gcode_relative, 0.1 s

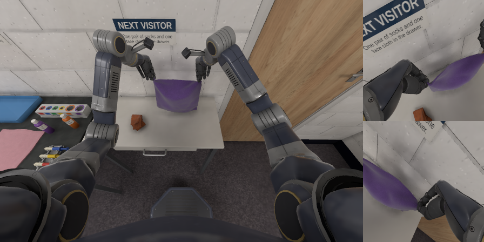R 632 -86 1079, 0 0 -100, 99 15 0, 0, tips 18 34 124, 21 43 123, 7 47 125, -13 47 122, -28 49 109. L 617 141 1094, -1 -26 -97, -100 2 0, 0, tips 14 -43 124, 22 -50 126, 5 -47 125, -13 -48 122, -27 -48 109. Base. Head 0 55. Camera 107 0 1460, 57 0 -82, 0 -100 0

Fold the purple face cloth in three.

G4 P0
